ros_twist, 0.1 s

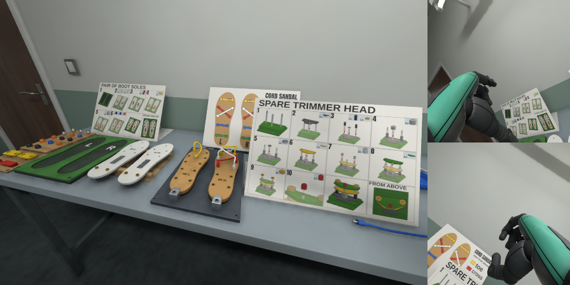R 479 -231 452, 75 0 -66, 66 0 75, 15, tips 18 26 107, 18 68 108, 6 43 75, -10 40 66, -21 39 60. L 474 235 453, 76 1 -66, -66 0 -76, 72, tips 15 12 123, 15 -105 124, 6 -44 74, -10 -40 66, -21 -39 60. Base. Head -5 8. Camera 233 -9 329, 90 -9 -43, -9 -100 3

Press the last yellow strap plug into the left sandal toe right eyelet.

right_twist: {linear: {x: 0.000, y: 0.000, z: 0.000}, angular: {x: 0.00, y: 0.00, z: 0.00}}
right_gripper: {position: 0.015}
right_thumb: {thumb_x: 0.000, thumb_y: 0.000, thumb_z: 0.000}
right_index: {index_x: 0.000, index_y: 0.000, index_z: 0.000}
right_middle: {middle_x: 0.000, middle_y: 0.000, middle_z: 0.000}
right_ring: {ring_x: 0.000, ring_y: 0.000, ring_z: 0.000}
right_little: {little_x: 0.000, little_y: 0.000, little_z: 0.000}
left_twist: {linear: {x: 0.000, y: 0.000, z: 0.000}, angular: {x: 0.00, y: 0.00, z: 0.00}}
left_gripper: {position: 0.072}
left_thumb: {thumb_x: 0.000, thumb_y: 0.000, thumb_z: 0.000}
left_index: {index_x: 0.000, index_y: 0.000, index_z: 0.000}
left_middle: {middle_x: 0.000, middle_y: 0.000, middle_z: 0.000}
left_ring: {ring_x: 0.000, ring_y: 0.000, ring_z: 0.000}
left_little: {little_x: 0.000, little_y: 0.000, little_z: 0.000}
cmd_vel: {linear: {x: 0.114, y: 0.129}, angular: {z: -0.57}}
head: {pan: 0.00, tilt: 0.00}
